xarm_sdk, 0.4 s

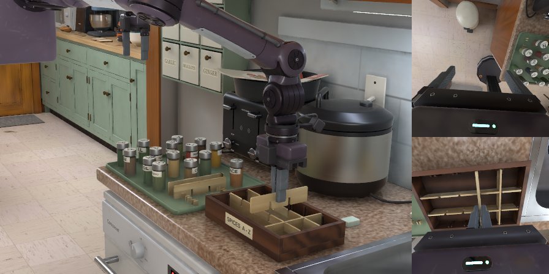R 428 -558 89, 0 0 -100, -4 -100 0, 3. L 510 241 292, 0 0 -100, 0 -100 0, 110. Base. Camera -370 -1468 527, 54 80 -25, 83 -55 1
right.set_servo_cartesian([427.9, -557.8, 88.9, -179.8, -0.1, -2.3])
right.set_gripper_position(25)
left.set_servo_cartesian([509.6, 240.7, 291.7, -179.9, 0.1, 0.0])
left.set_gripper_position(850)
base.move(0.0, 0.0, 0.0)

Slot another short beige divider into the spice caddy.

right.set_servo_cartesian([429.0, -556.7, 79.5, -180.2, 0.1, -2.8])
right.set_gripper_position(2)
left.set_servo_cartesian([510.0, 240.9, 291.5, -180.0, 0.1, 0.0])
base.move(-0.2, -0.1, 0.0)
